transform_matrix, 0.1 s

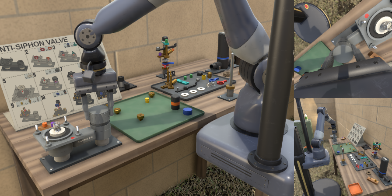R 327 388 105, 0 -1 -100, 32 95 -1, 57. Base. Camera -346 723 443, 74 -56 -37, -62 -79 -4
matrix: -0.946 0.324 -0.001 0.327 0.324 0.946 -0.006 0.388 -0.001 -0.005 -1.000 0.105; gripper: 0.057
base: 0.000 0.000 0.000

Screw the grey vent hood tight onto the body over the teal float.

matrix: -0.683 0.730 0.008 0.327 0.730 0.683 -0.003 0.386 -0.007 0.004 -1.000 0.105; gripper: 0.048
